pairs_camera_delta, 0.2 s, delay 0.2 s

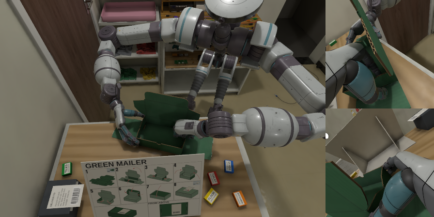R -99 96 890, 90 42 12, -28 76 -58, 119, tips 22 -14 150, 30 136 149, 6 136 151. L 100 126 876, 2 49 87, 97 18 -13, 17, tips 21 -31 153, 23 -85 155, 9 -53 90. Base. Camera 818, 1 -61 -79

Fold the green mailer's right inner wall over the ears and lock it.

R: position x=+0 y=+0 z=+0 rotation rx=+0.3 ry=+0.0 rz=-0.3 grip=-4 thumb thumb_x=+0 thumb_y=+10 thumb_z=+2 index index_x=-1 index_y=-9 index_z=+3 middle middle_x=+0 middle_y=-8 middle_z=+2 | L: position x=+4 y=-34 z=-61 rotation rx=-1.0 ry=-2.4 rz=+2.5 grip=-1 thumb thumb_x=+0 thumb_y=+0 thumb_z=+0 index index_x=+0 index_y=+1 index_z=+0 middle middle_x=+0 middle_y=-1 middle_z=+3
